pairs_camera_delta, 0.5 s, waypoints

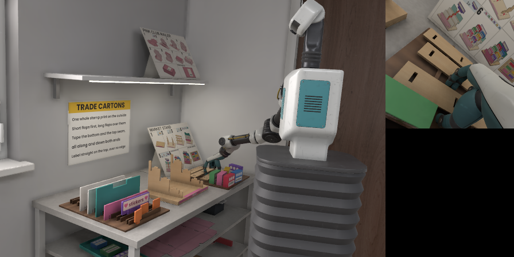R 110 263 2025, -6 99 15, -88 -12 46, 55, tips 15 10 124, 24 80 126, 6 81 126, -10 40 66, -22 40 59. Base. Camera 575, 6 -99 -15

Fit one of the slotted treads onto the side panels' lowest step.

position x=-4 y=+0 z=+2 rotation rx=+0.0 ry=+0.0 rz=-0.1 grip=-17 thumb thumb_x=+0 thumb_y=+7 thumb_z=+0 index index_x=+0 index_y=-11 index_z=+0 middle middle_x=+0 middle_y=-10 middle_z=+0 little little_x=+1 little_y=+0 little_z=+0
